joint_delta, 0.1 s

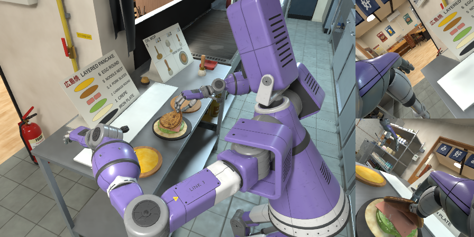R joints 67 69 -57 111 115 -16 -48, 520 -160 101, 37 44 -82, 52 63 57, 1, tips 16 41 123, 20 57 125, 4 57 126, -12 52 122. L joints 103 73 -73 107 50 -49 46, 602 336 190, 34 0 -94, -94 0 -34, 96, tips 15 12 123, 21 -106 124, 4 -106 125, -13 -107 122. Torso joints 424. Base. Camera -31 699 824, 44 -67 -60, -83 -56 2

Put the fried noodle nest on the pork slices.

R434495544489549497421499t501509496i500494498m500496498 L500500500500499499500500 B500500500
